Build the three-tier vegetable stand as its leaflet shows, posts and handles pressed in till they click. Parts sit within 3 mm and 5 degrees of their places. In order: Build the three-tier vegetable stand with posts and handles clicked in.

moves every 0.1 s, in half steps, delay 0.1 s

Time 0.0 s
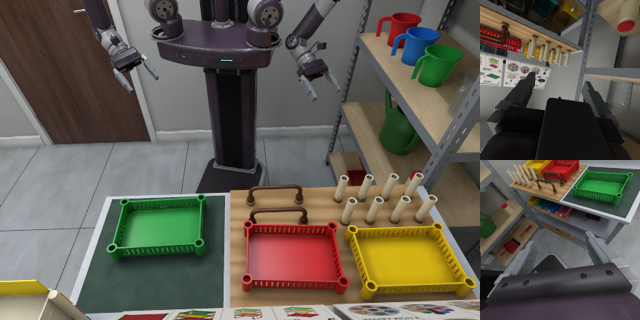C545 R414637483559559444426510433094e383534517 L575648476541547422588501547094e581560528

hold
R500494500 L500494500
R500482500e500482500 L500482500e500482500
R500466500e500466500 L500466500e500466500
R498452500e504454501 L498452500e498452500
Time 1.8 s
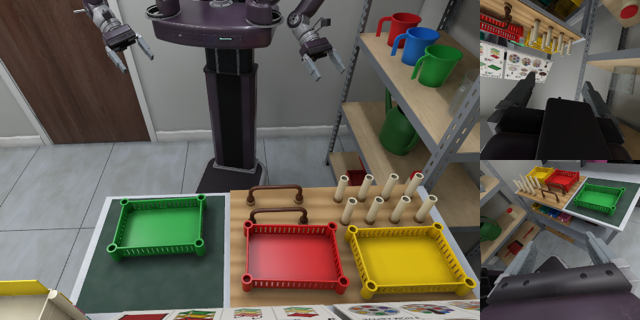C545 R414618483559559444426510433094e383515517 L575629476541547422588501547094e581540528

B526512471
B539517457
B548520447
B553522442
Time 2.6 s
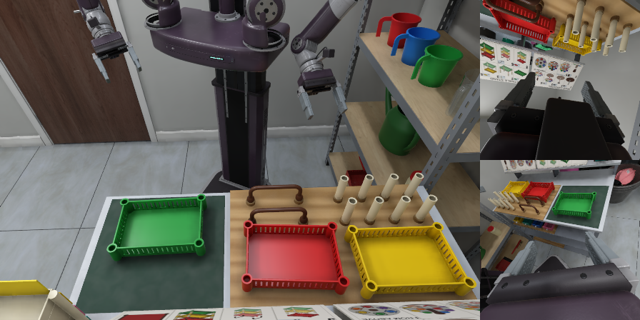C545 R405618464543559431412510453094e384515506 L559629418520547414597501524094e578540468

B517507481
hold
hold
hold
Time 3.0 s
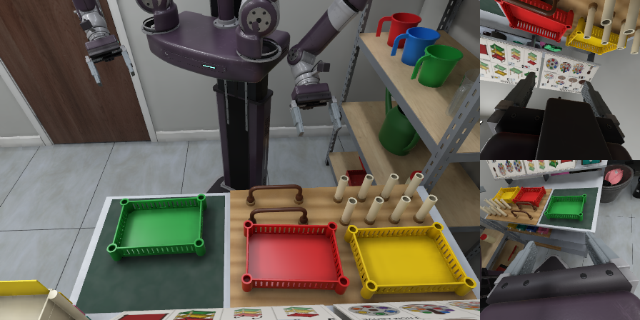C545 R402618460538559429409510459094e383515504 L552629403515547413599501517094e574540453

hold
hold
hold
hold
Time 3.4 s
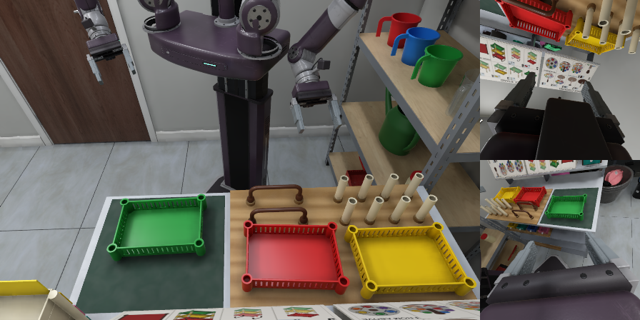C545 R402617461538559429409510459094e383515504 L552629405515547413599501517094e574540452

hold
hold
L500500502
L504510500505504493500
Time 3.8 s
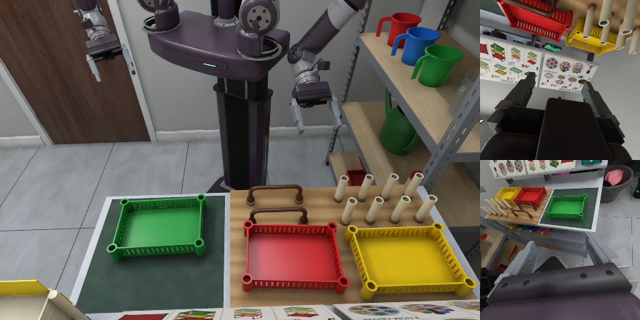C545 R402617461538559429409510459094e383515503 L552629404515547413599501517094e574540452

L510524501514508482500
L519538504523514469500
L525552507533520458500
L533562510542526449500e492504451
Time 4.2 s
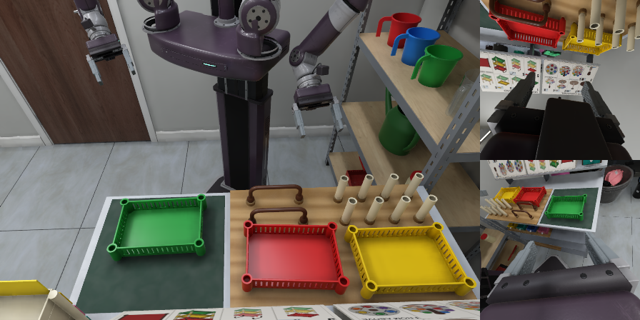C545 R402617461538559429409510459094e383515503 L554632405515551416599491513094e574541450

L542566511548532442500e493506442
L548568511555540439500
L550566510561546437500
L551560508563550436500
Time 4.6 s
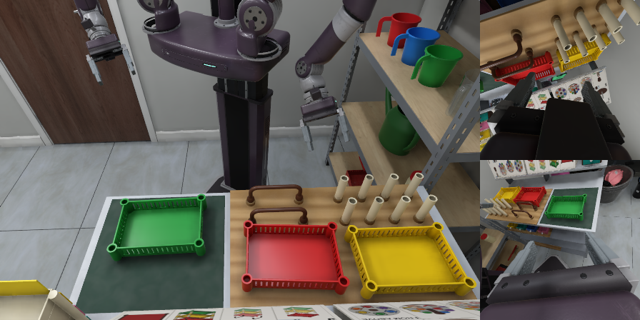C545 R402618461538559429409510459094e384515504 L563648407523570433583450477094e572542438

L549552504566552440500
L544542499566552446500
L534532494563552452500
Re498500500 L523524487560550461500e446506436
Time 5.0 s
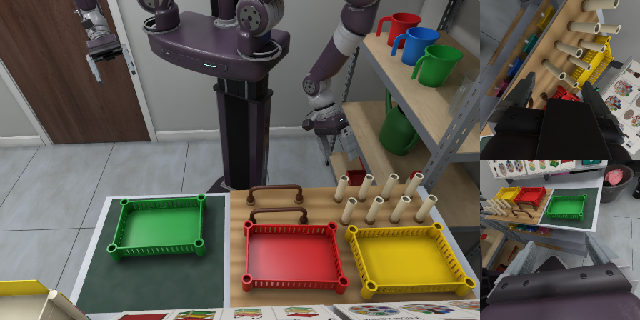C545 R402617461538559429409510459094e384515504 L574660407536583457539445426094e565544424

Re496500500 L512520481557546467500e441504442
Re496500500 L499514478550542476500e444504448
L491512477542540483500
L487510477535534488500
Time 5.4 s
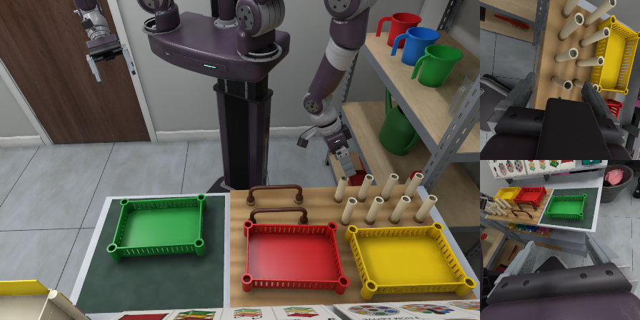C545 R402617461538559429409510459094e383515504 L577664404545586475501471404094e554546412

L485508478527528493500
L484504482520520496500
L487502489514514498500
L493500495
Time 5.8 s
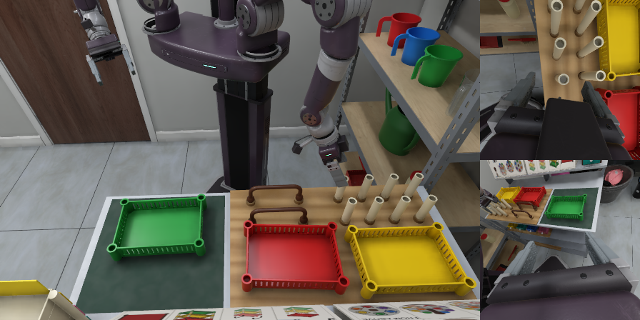C545 R402617461538559429409510459094e383515503 L573667398547587485475497403094e548547404

L498500498502502500500
hold
hold
L500498502
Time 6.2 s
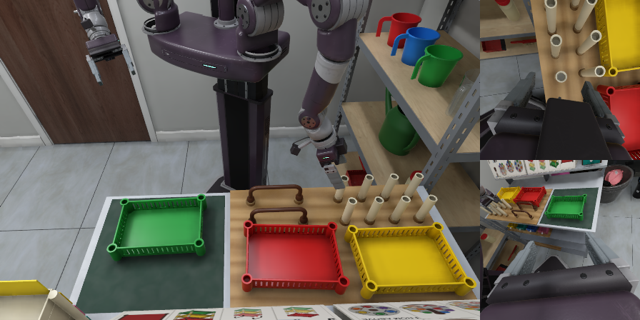C545 R402618461538559429409510459094e383515503 L572667397547587487472500404094e546547403

hold
L500498502
L500496502
hold
L500498502
hold
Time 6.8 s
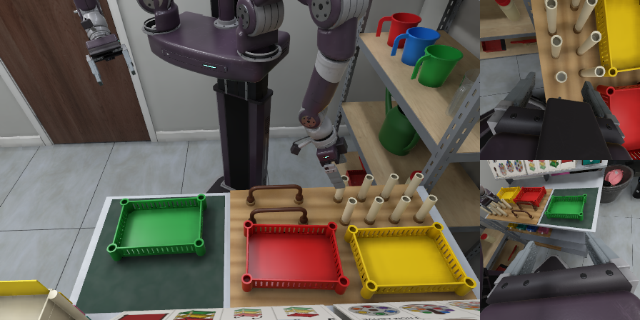C545 R402618461538559429409510459094e383515503 L572667398547587487472500404094e546547403

hold
L506510497500500500460
L511520495498500500460
L517530492498500500464
L519534492
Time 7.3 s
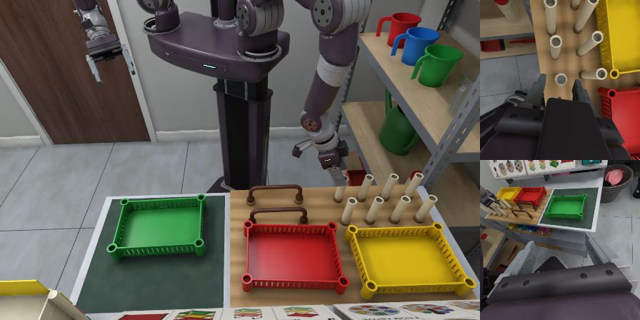C545 R402618461539559429409510459094e383515503 L574670397547587486472500404051e548549403

L517532494
L514524496500500498460
L508512499500500498460
L502506502500500500477
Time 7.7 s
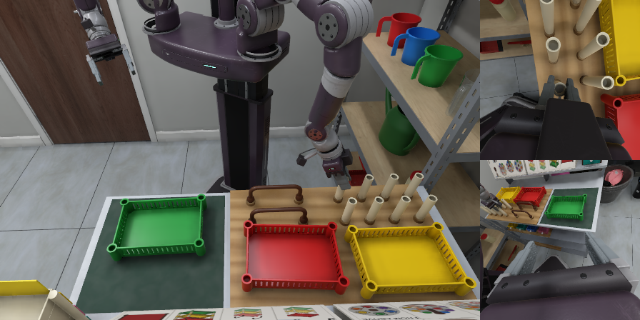C545 R402617461538559429409510459094e383515503 L578676395547587486472500404023e551556402

hold
hold
hold
L500484500
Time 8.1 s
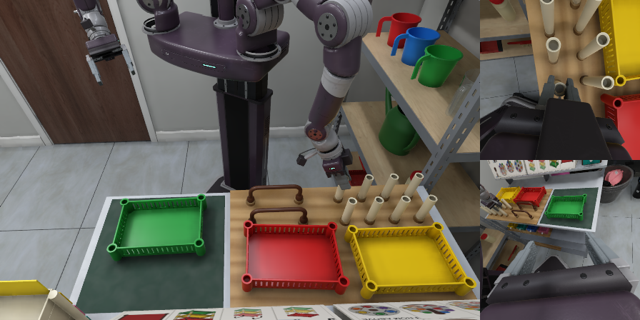C545 R402618461539558429409510459094e383515503 L578676395547587486472499404023e551556402

L496460498
L482440488500502500500
L465432476500504500500
L443438458500508500500
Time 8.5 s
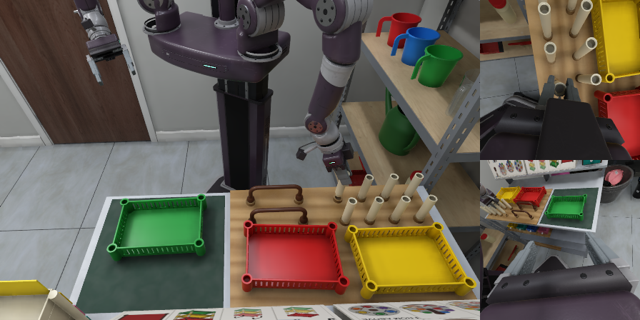C545 R402617461538559429409510459094e383515503 L575667393547587485471499404023e548549403

L423450444500512500500
L414456437500516500500
L412460438500516502500
L408466438500518502500
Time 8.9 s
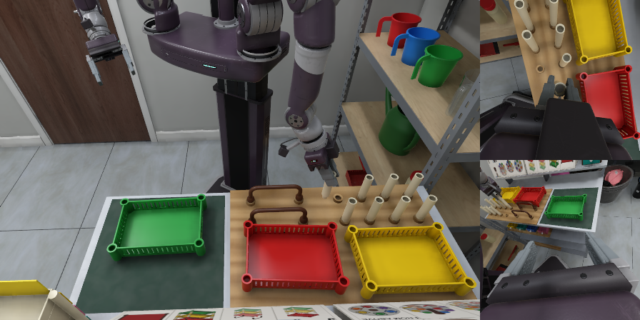C545 R402618461538559429409510459094e383515503 L559656381546587481462500407023e533538398

L404472439500522502500
L402484439500524502500
L401496441498526500500
L397502445498528500500
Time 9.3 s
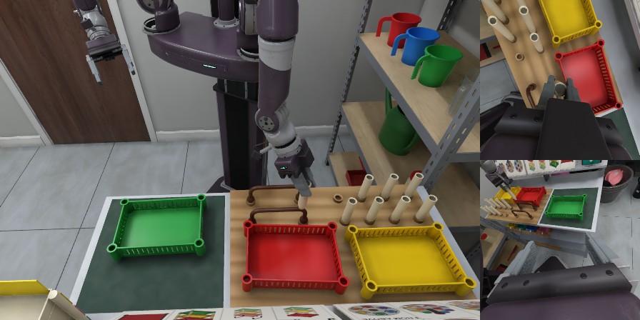C545 R402618461538559429409510459094e383515503 L538652368542587475449500414023e515533395

L395502446498530502500
L394502450500530502500
L392502452500532502500
L390502456498534502500
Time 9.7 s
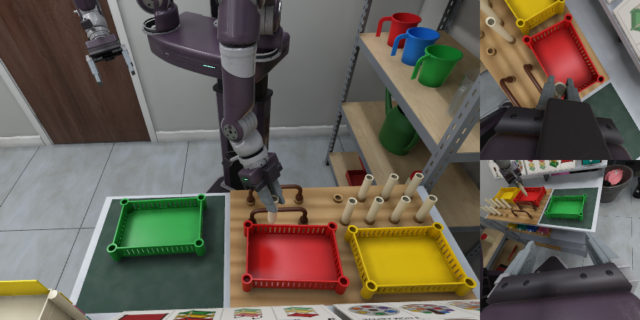C545 R402618461538559429409510459094e383515503 L516653357536587466432500427023e500534393

L389502459498534502500
L387502463500536502500
L385502467500536502500
L386502471498536502500
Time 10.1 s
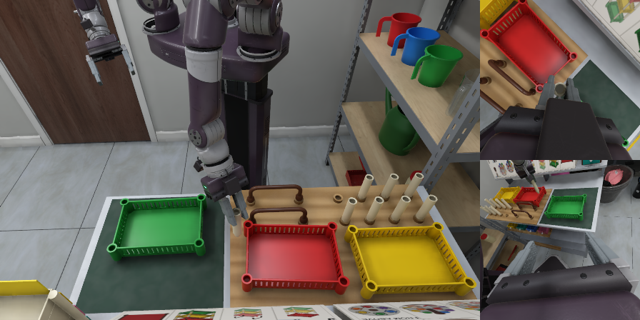C545 R402618461538559429409510459094e383515504 L492653349526587458416499446023e487537394

L384502473498536502500
L383502479500536502500
L381502483500536502500
L382502487498534502500
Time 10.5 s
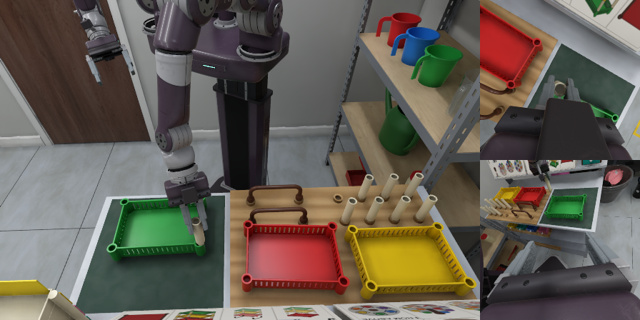C545 R402618461538559429409510459094e383515504 L467654344514587453405499469023e475540396

L380502492498532502500
L381502496498530502500
L381502500500530502500
L382502506500528502500
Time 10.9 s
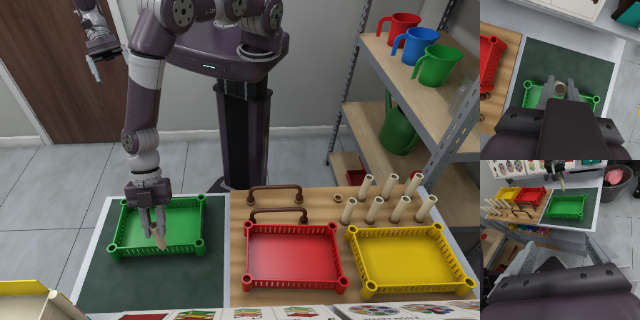C545 R401618461538559429409510459094e383515504 L442655342503587450400499492023e465546400

L382502510500526502500
L385502513498522502500
L393500516498518502500
L413500516500514502500
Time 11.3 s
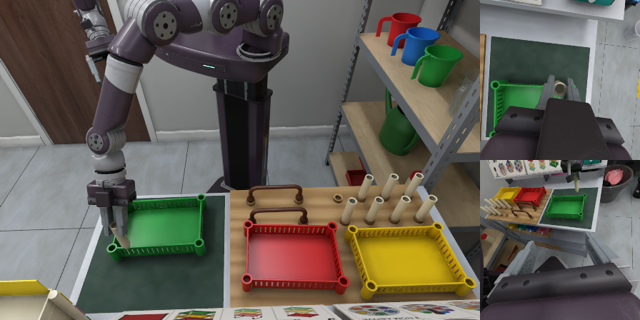C545 R401618461538559429409510459094e383515504 L417656345494587450400498509023e455553405

L441498513500510502500
L469498508
hold
L502498502500502500500
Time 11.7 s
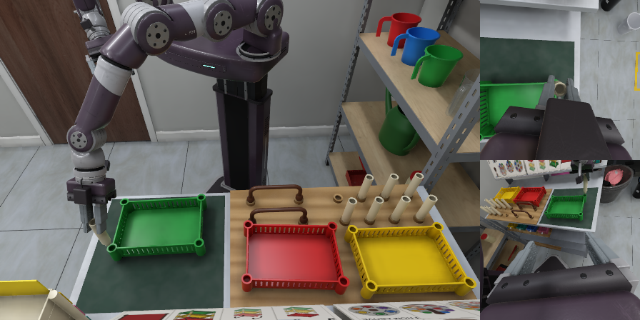C545 R401618461539559429409510459094e383515504 L406656347491587451401498514023e451559408

hold
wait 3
L504498500
hold
L504498500
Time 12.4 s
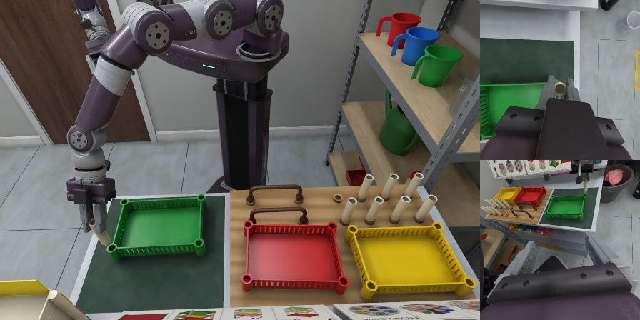C545 R401618461539558429409510459094e383515504 L406656347491587451401498515023e451559408

L504498500
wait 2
L506506501
L510512501
L508516501
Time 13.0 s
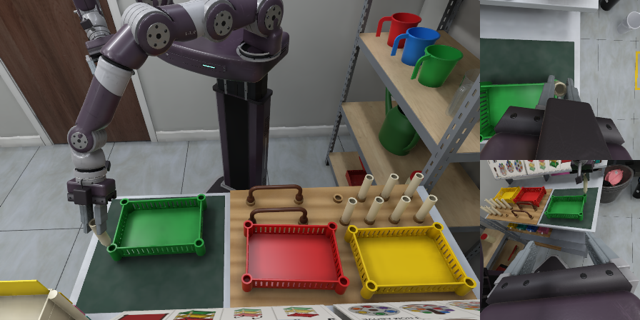C545 R401618461539558429409510459094e383515504 L406657346491587451401498515023e451559408

L504516502
L502516500
L504518502
L504520502
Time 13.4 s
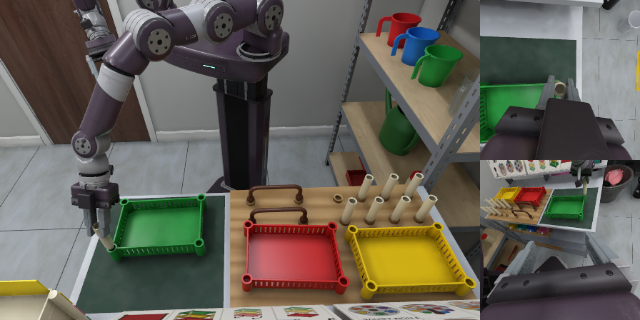C545 R401618461539559429409510459094e383515504 L407661346491587451401498515023e451563407

L502520500
L502520500
L502518500
L504522502
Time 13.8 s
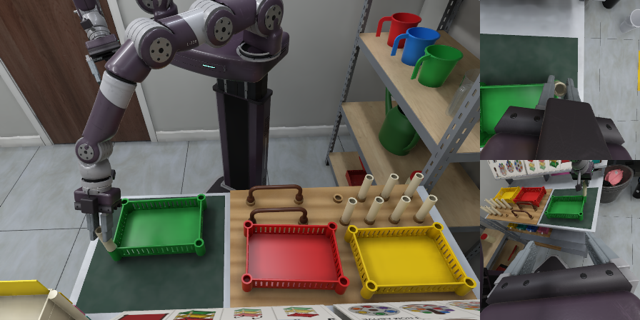C545 R401618461539559429409510459094e383515504 L407665346491587451401498515023e451567407

L504524502
L504516500
L504506500
L504498500
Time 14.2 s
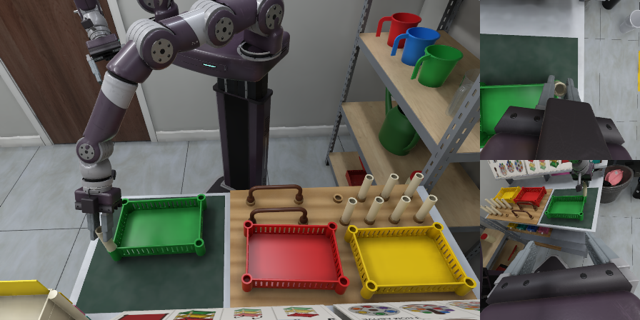C545 R402618461539558429409510459094e383515503 L407665346491586450401498515023e450568407

L504490502
hold
L502490502
hold
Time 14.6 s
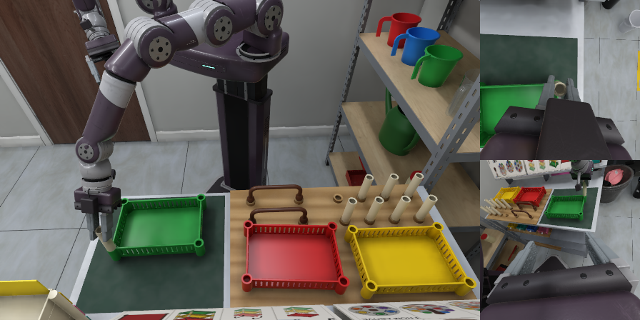C545 R401618461539559429409510459094e383515504 L407664346491586450401498515023e451566407

hold
L504498502
hold
L504504502
L504512504
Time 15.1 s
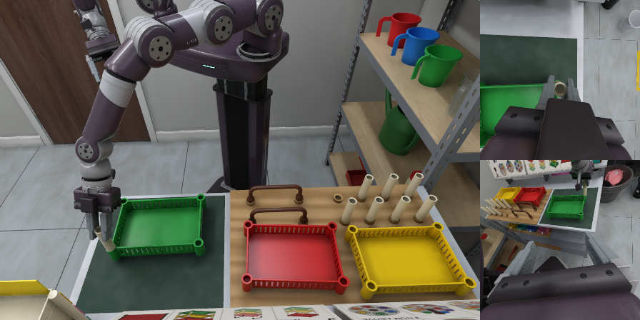C545 R401618461539559429409510459094e383515504 L407664346491586450401498515023e451566407

L504518504
L504522504
L504518502
L504508502
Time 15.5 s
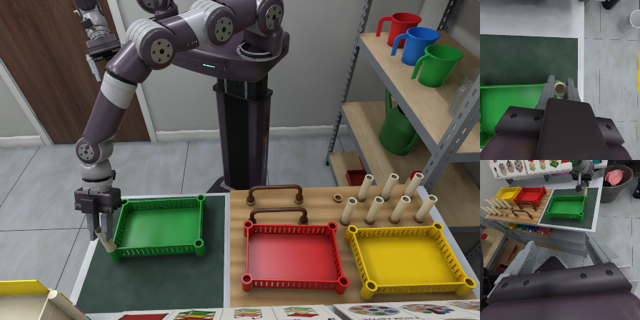C545 R402617462539558429409510459094e383515504 L407665346491586450401499515023e450568407

L504502502500500500523
L504500502
L502494502500500502500
hold
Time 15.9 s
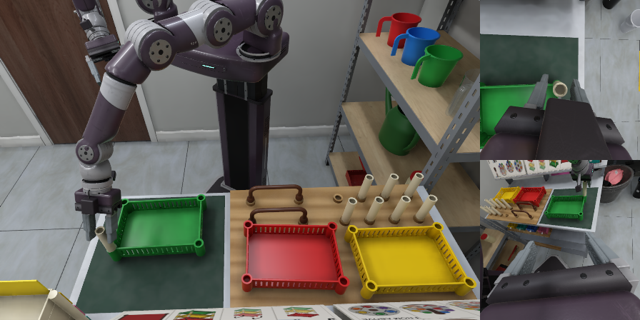C545 R401618461539559429409510459094e383515503 L407666346492586450401499515046e450567407

hold
hold
hold
hold
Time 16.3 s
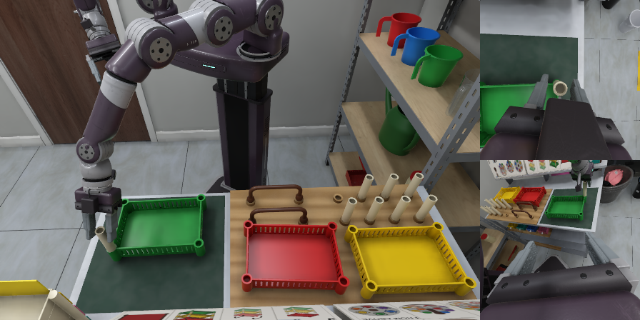C545 R401618461539558429409510459094e383515504 L407665346491586450401498515046e451567407

hold
hold
L507480511
L512462521
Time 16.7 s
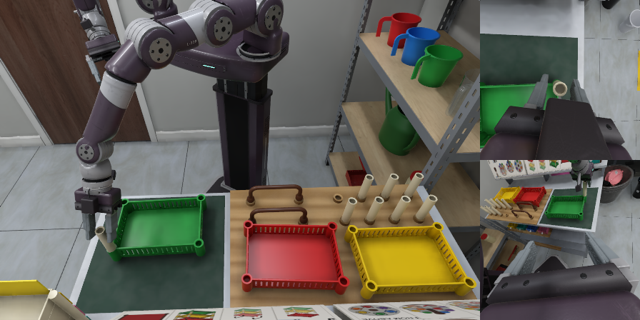C545 R401618461539559429409510459094e383515504 L407665347491586450401498515046e451567407

L529452525500498500500
L549454527500494500500
L579468519500488500500
L602486510502484500500
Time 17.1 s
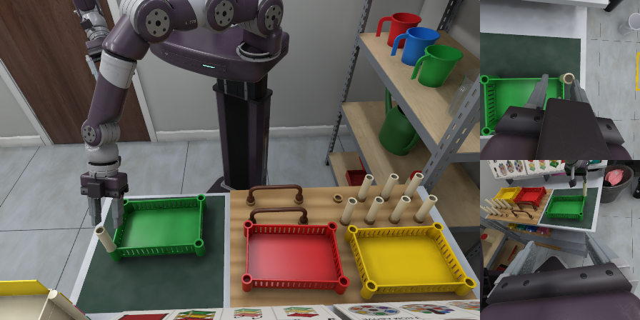C545 R401618461539558429409510459094e383515504 L414656351492586450401498512046e452553409

L616496507502480500500
L618500509500478500500
L618502511500476500500
L618502513502474498500
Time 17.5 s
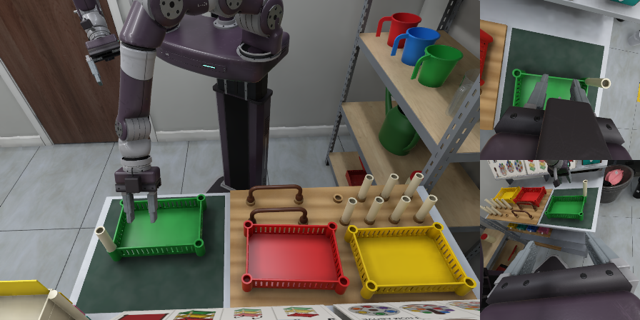C545 R402618461539558429409510459094e383515504 L437655352499586450400497498046e460544406

L618500513502472498500
L618502513502472500500
L618502515500470500500
Re502500500 L618502515500468498500e544490477
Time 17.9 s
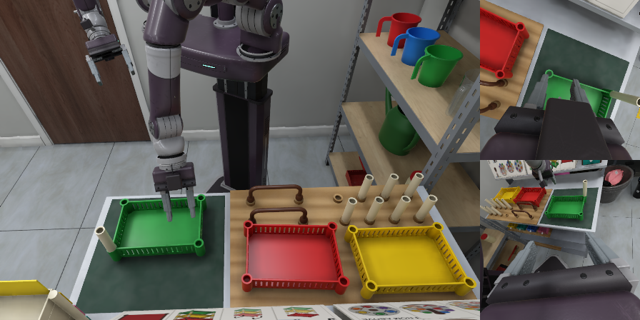C545 R401618461539558429409510459094e383515504 L462655354509587452402497478046e470540403

L617504517502468498500
L617506519502466500500
L617506521502466500500
L615504521500466498500
